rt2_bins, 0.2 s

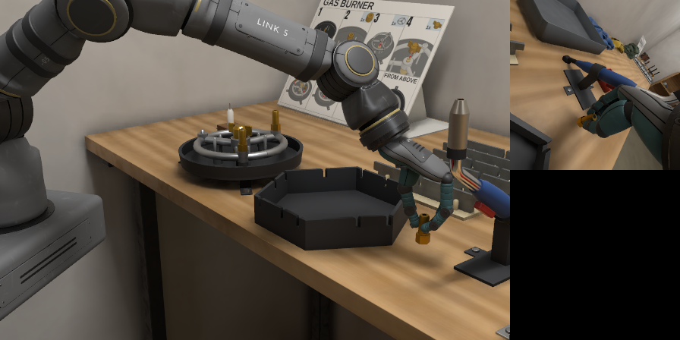R 150 -589 909, 0 0 -100, -22 -98 0, 6, tips 13 28 104, 17 49 105, 4 44 105. Base. Camera -659 -649 1255, 89 32 -33, 33 -94 -2

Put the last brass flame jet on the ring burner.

0 143 148 157 127 127 174 255 128 128 128 128 128 128 128 128 128 128 128 128
